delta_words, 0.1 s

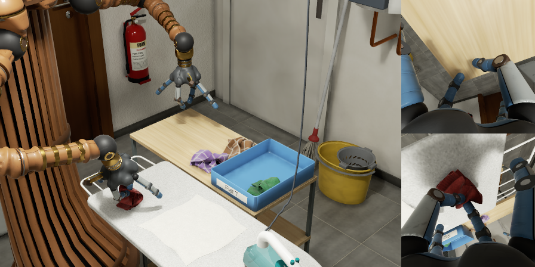R -277 1180 1597, 15 88 45, 35 -48 81, 1, tips 0 -22 176, 116 0 177, -1 -2 175, -116 0 177. L -86 1145 2160, 0 100 0, -50 0 -87, 34, tips 0 27 179, 146 0 157, 0 -27 179, -146 0 158. Base. Camera 2124, -1 52 86, 100 2 0

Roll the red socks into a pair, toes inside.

R left 4 down 6 near 9 tipaway 2 ccw 2 close 1t500517490i500500500m501474479r500500499 L open 1i500500500m500500500r500500500 B500500500
